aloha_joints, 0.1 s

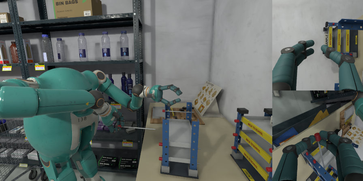R joints 92 66 -82 127 102 -37 -19, 351 -7 219, -1 67 -74, -4 74 67, 7, tips 0 -13 145, 12 12 147, -12 10 146. L joints 42 33 -23 122 -5 -60 44, 599 137 351, 98 -18 -2, -2 1 -100, 16, tips 0 17 145, 12 -16 147, -12 -16 147. Torso joints 480. Base. Camera 734 -578 539, -44 87 -21, 90 44 -3
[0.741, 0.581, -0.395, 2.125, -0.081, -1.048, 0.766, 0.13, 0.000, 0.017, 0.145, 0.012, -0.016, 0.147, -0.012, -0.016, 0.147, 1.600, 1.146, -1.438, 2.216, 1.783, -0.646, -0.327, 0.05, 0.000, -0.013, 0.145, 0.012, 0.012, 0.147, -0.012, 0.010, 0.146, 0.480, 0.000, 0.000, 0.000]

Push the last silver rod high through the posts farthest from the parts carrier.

[1.023, 0.640, -0.533, 1.940, 0.168, -1.291, 0.510, 0.12, 0.000, 0.017, 0.145, 0.012, -0.016, 0.147, -0.012, -0.016, 0.147, 1.603, 1.150, -1.437, 2.220, 1.780, -0.646, -0.323, 0.00, 0.000, -0.001, 0.140, 0.012, 0.001, 0.143, -0.012, 0.002, 0.143, 0.479, 0.000, 0.000, 0.000]
